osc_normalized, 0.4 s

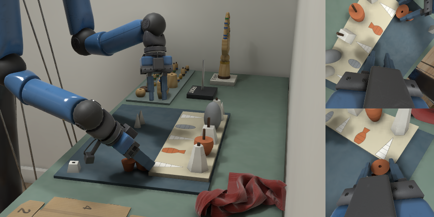R 470 -235 800, 52 48 -71, 68 -74 0, 53. L 461 -22 919, 15 -34 -93, -91 -40 0, 29. Base. Camera 789 -1463 1382, -20 93 -32, 98 22 1

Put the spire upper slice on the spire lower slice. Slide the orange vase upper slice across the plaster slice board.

[0.001, 0.000, 0.085, 0.000, 0.000, 0.000, -0.01, 0.000, 0.000, 0.000, 0.000, 0.000, 0.000, 0.38, 0.000, 0.000, 0.000]
